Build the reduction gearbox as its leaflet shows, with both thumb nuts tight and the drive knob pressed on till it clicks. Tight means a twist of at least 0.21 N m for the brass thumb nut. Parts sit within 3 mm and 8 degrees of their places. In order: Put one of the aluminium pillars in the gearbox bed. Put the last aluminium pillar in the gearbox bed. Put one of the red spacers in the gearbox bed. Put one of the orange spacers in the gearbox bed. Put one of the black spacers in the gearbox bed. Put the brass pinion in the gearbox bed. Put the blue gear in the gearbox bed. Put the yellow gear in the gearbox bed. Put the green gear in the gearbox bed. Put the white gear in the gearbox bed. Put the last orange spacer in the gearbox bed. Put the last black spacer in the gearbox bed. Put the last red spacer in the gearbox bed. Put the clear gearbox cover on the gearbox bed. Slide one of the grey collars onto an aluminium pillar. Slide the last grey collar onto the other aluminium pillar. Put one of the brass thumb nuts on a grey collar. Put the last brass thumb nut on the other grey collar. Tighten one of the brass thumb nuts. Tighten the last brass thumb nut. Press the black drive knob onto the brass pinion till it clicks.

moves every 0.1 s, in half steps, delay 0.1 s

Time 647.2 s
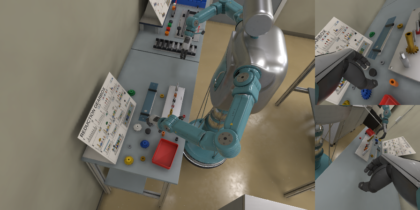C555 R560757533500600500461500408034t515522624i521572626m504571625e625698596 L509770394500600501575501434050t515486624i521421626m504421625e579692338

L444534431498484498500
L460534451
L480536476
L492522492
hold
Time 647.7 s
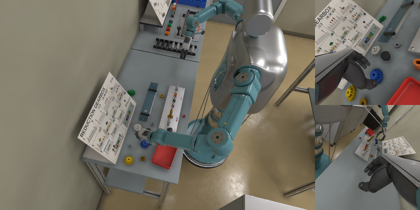C555 R560757533500600500461500408034t515522624i521572626m504571625e625698596 L497779379501600500581500442050t515486624i521421626m504421625e574697342

L500500500
hold
L500502500t500497500i500503500m500502500
L500510500500498502500t500494500i500505500m500505500
L498520502i500505500
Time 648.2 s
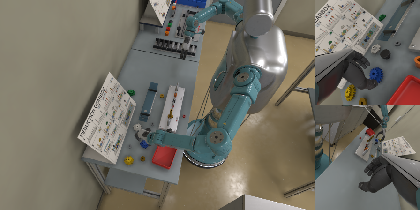C555 R560757533500600500461500408034t515522624i521572626m504571625e625698596 L497781379500600500582500442050t515486624i521421626m504421625e574697342

L498524502t500495500i500506500m500505500
L500522502t500496500i500506500m500505500
L500514500t500496500i500506500
L500506500t500496500i500506500m500505500
L500502500t500496500i500506500m500504500
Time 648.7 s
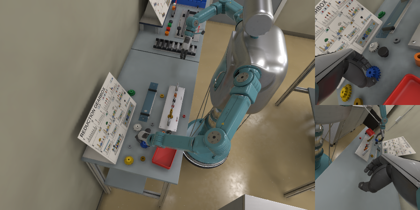C555 R560757533500600500461500408034t515522624i521572626m504571625e625698596 L497786379500600500582500443034t515478624i521430626m504429625e573700344

Lt500496500i500504500m500505500
Lt500501500i500501499m500505500
Lm500505500
Lm500505500
Lm500505500
